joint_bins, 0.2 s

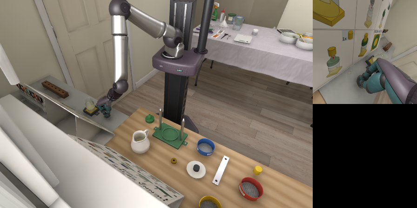R joints 37 58 24 104 80 -49 -38, 493 -233 41, 0 0 -100, 20 -98 1, 0, tips 15 37 124, 21 47 125, 4 57 126, -12 49 121, -27 51 110. Torso joints 717. Base. Camera 1053 343 771, -69 -31 -66, -41 91 0

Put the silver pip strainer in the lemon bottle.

133 108 134 134 146 128 110 0 127 127 129 128 125 127 127 127 128 128 127 128 128 127 128 128 128 128 128
